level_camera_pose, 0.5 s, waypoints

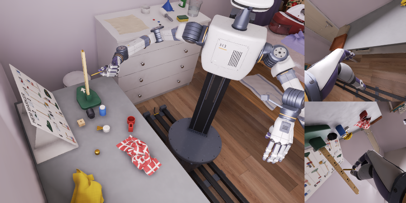R -194 802 1005, -76 -23 -60, 55 26 -79, 0, tips 16 38 125, 16 56 126, 7 45 63, -10 43 56, -22 42 51. L 548 747 538, 0 100 0, 37 0 93, 96, tips 15 12 123, 21 -106 124, 4 -106 125, -13 -107 122, -28 -104 102. Base. Camera 991, 7 70 71, 99 -10 0
R451700501424477440555526421000t500500500i500500500m500500500r500500500l500500500 L637687384500600500537500593096t500500500i500500500m500500500r500500500l500500500 B500500500

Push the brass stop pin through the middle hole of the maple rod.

R471700511424477440555526421040t499471500i499528500m500499506r500496506l501497506 L637687385
